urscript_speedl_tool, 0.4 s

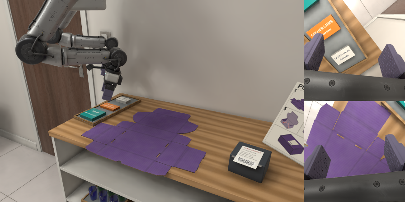R -209 370 985, -34 94 -7, -21 0 98, 94. L -289 370 1357, -34 94 -7, -21 0 98, 94. Base. Camera 581, 0 38 92, 100 1 0

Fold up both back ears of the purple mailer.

speedl(in_tool([0.000, 0.000, 0.000, 0.00, 0.00, 0.00]), a=5) # right
rq_move(0) # right
speedl(in_tool([0.000, 0.000, 0.000, 0.00, 0.00, 0.00]), a=5) # left
rq_move(0) # left
set_base([0.212, -0.185, 0.640])
